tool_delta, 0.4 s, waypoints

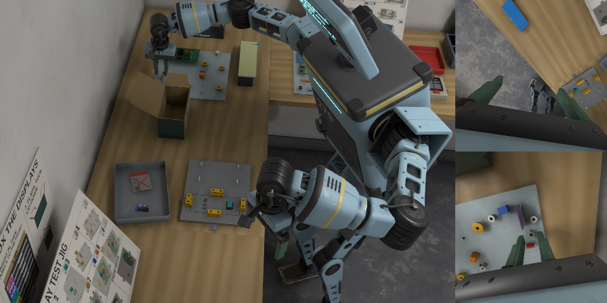R -193 1382 1799, 0 100 1, -100 0 7, 26. L 144 1125 831, 0 100 0, -53 0 85, 110. Base. Camera 1430, 3 71 70, 100 -5 0

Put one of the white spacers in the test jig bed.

R499500525499501500500 L500500500 B500500500
